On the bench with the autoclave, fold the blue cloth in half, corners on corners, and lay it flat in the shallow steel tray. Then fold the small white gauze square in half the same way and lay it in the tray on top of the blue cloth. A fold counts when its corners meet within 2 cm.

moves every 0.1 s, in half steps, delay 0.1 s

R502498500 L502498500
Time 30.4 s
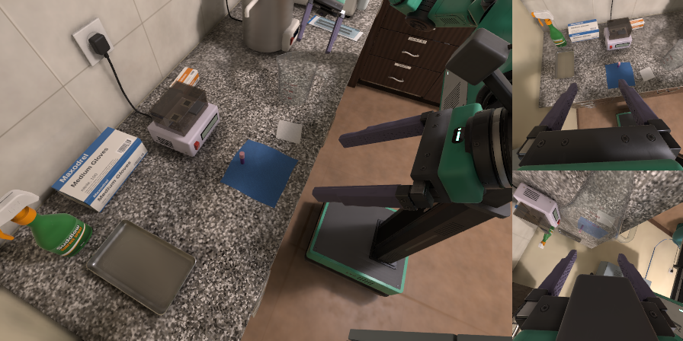C559 R539615421469553421594531484080e627606453 L524574295440572534549499587080e608578248

Le511486501
Le532472506
Le542460510
Le547448515
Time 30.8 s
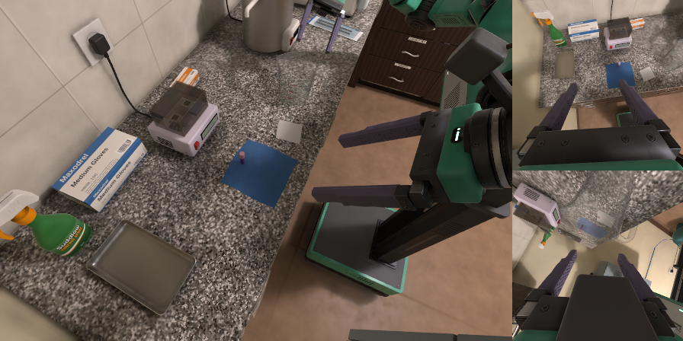C559 R539615421469554421594531484080e627607453 L524574295440573534549499587080e613572250

R504498501 L504498501e542450519
Le540454521
Le529466518
hold
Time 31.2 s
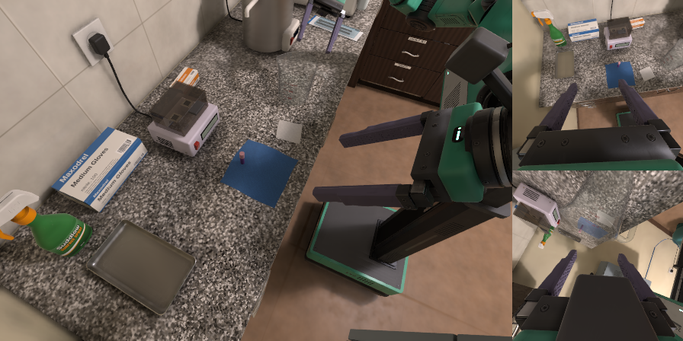C559 R540615421469553421594531484080e627607454 L524574295440573534548499587080e621562254

hold
R492482485513510503500 L485512506494488501500e491490498
R485462471527522508500 L468524512486476503500e476478496
R479448458538532511500 L462530513483472504500e461472493
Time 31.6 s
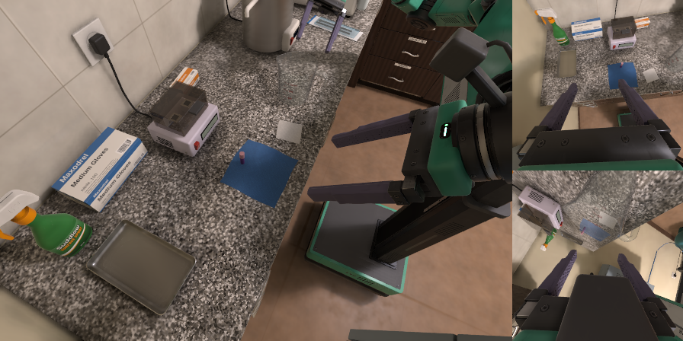C559 R537611418462560430592535480080e628605455 L520577296437574525540504591080e619559253

R473436449547538515500 L460532514481468507500e444470491
R467436440551538516500 L455532509481466507500e430464493
R460442431551532516500 L451532504483466506500e424452502
R455454425549510515500 L451532502493464506500e426456508
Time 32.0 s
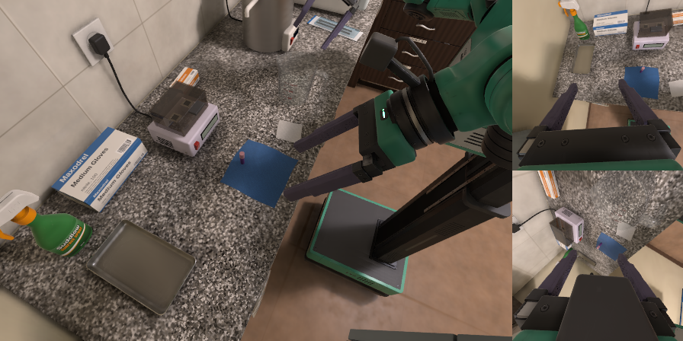C559 R530598405441574469580554475080e616598455 L510585298432573498517518597080e604551253

R451470419548490511500 L452532499506462507500e431468511
R451488419545484507500 L455530493510462506500
R454500423543480506496 L456530488510462506500
R461506435539468507500 L457530484510462506500
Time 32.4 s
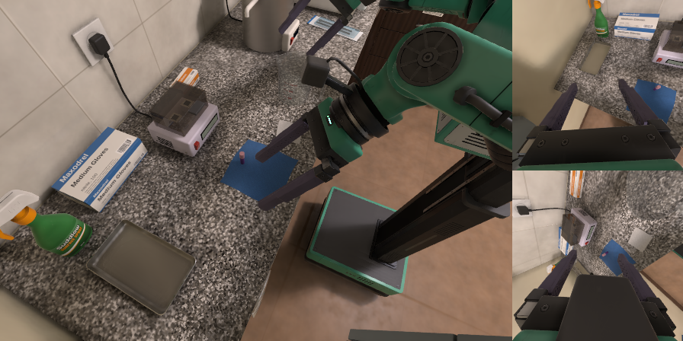C559 R519595387438578490578562504080e593589443 L499592297432571482488513598080e588546255

R469510450535458508490 L456528482512462505496
R473514457535448508500 L456526482512462505500
R473516459535440508494 L456528480512462505487
R472518460535438508500 L457528476513464503500
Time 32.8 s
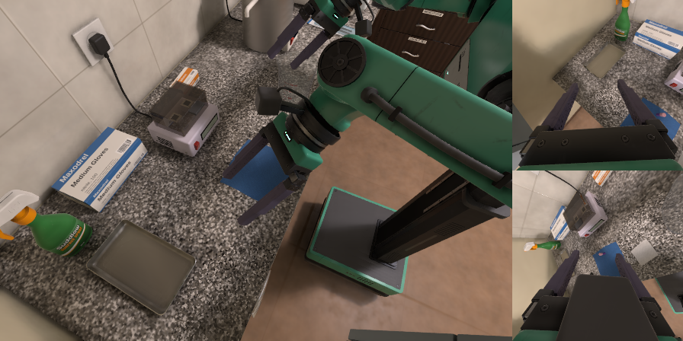C559 R512598376437577489564559549064e588585437 L489599293438572469460504591067e574549258

R473522457537438507494 L458528471517466502490
R475524457537436507500 L459528469517466502500
R475524459534436506494 L461526468517464502491
R474522461534438506500e484478477 L462524470517466502500
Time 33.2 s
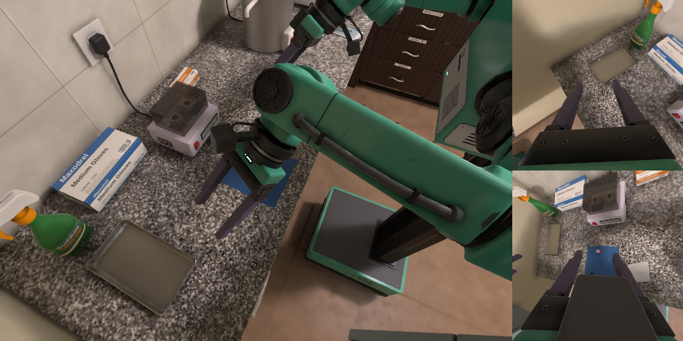C559 R505603366441578482528541587052e584582432 L479606286447576463436493577048e565552261

R474524461535438508494 L460524473517466504490
R474524461535438508500 L462524470517466504500
R476522461535438508494 L462524470517466502492
R476522463535440508500 L462524472517468502500
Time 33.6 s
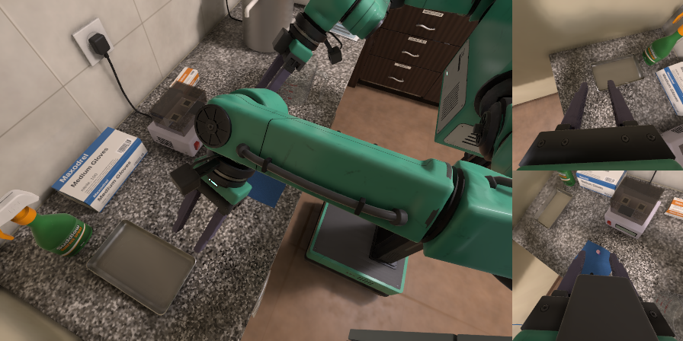C559 R499608357446581477482515597040e580577425 L470612279457581460419484556030e557551267

R479520466531446507500 L468520477515472502500
R489510480517468504500 L483510488509484502500
R499502496
R505498503500498500500 L504494501
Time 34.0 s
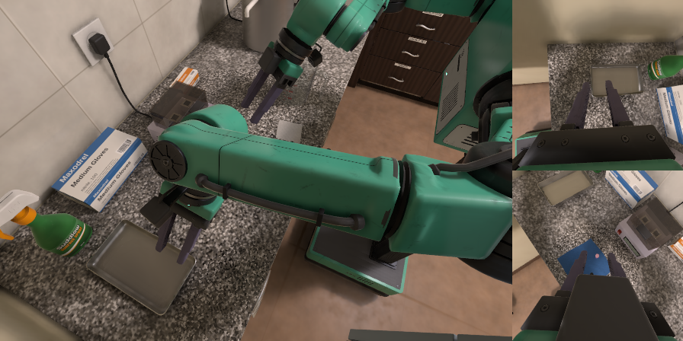C559 R495611352449583476457499590040e578576419 L464616276462583460412480544030e553551271

hold
hold
hold
hold
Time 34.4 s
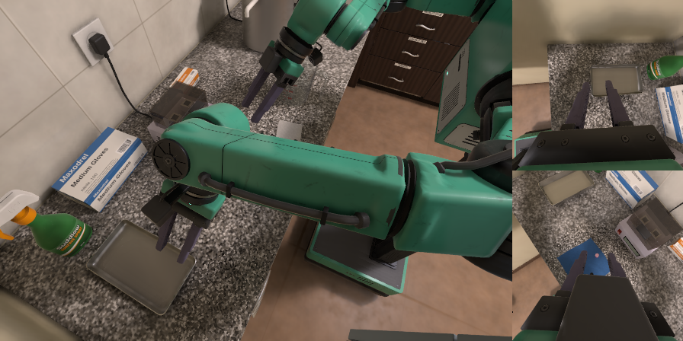C559 R495611352450583476457500590040e578576418 L465615276461583460412480544030e553551271

R504498501 L506498499
L508496500
hold
R504498501
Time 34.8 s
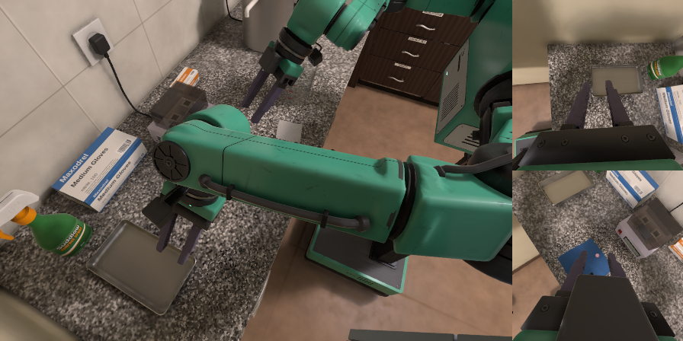C559 R495611352450583476457500590040e578576419 L465615276461583460412480544030e554551271

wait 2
R502502501 L502500500
R504510501e500510500 L504510501e497514503
R504524501e500524500 L504524501e497530503
R502538501e500540498 L504536501e497540503
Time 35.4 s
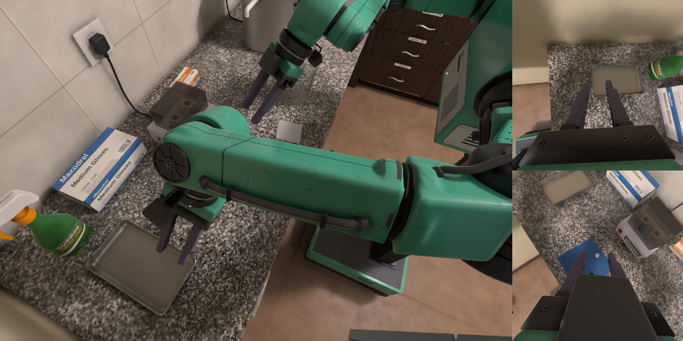C559 R496614352450583476457500590040e578578419 L465617276461583460412480544030e553555271

R500548502e500546498 L502546501e497544503
R502548501e500548498 L502550500e495546503
R502544501e500546498 L504546499e497544503
R504542501e500544498 L504542501e497544503
